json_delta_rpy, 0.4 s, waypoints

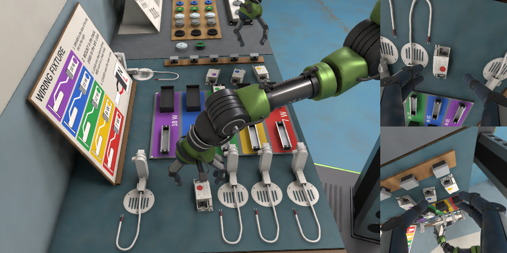R 474 -192 95, -24 60 -77, -97 -13 20, 57, tips 0 -38 145, 12 37 146, -12 37 146. L 483 484 81, -2 -9 -100, 91 41 -5, 76, tips 0 47 145, 12 -46 147, -12 -46 147. Base. Camera 319 987 764, 24 -68 -69, -95 -31 -3

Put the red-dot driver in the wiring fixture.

{"right": {"position": {"x": 0.9, "y": 1.1, "z": -0.2}, "rotation": {"roll": -0.1, "pitch": 0.0, "yaw": 0.0}, "thumb": {"thumb_x": 0.0, "thumb_y": -0.2, "thumb_z": -0.2}, "index": {"index_x": 0.0, "index_y": 0.4, "index_z": -0.1}, "middle": {"middle_x": 0.0, "middle_y": 0.4, "middle_z": -0.1}}, "left": {"position": {"x": 1.1, "y": 1.4, "z": -1.2}, "thumb": {"thumb_x": 0.0, "thumb_y": 0.2, "thumb_z": 0.0}, "index": {"index_x": 0.0, "index_y": 0.1, "index_z": -0.5}, "middle": {"middle_x": 0.0, "middle_y": 0.0, "middle_z": -0.5}}, "base": {"forward": -12.4, "left": -12.4, "turn_left": 0.0}}
